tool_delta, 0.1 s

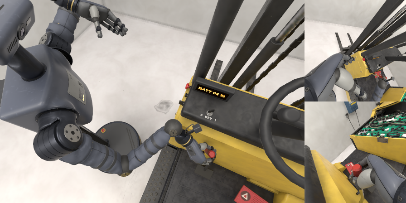R 239 666 87, 84 53 11, 5 12 -99, 0, tips 20 38 122, 18 50 122, 5 54 124, -10 40 61, -21 40 55. L -161 343 474, 53 48 -70, -59 -38 -71, 96, tips 15 12 123, 21 -106 124, 4 -106 125, -13 -107 122, -28 -104 102. Camera 1766, -4 89 46, 100 4 0

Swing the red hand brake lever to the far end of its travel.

R471536492506505511500t500534482i501488494m500485491r500500498l500500499 L500507502500500501500
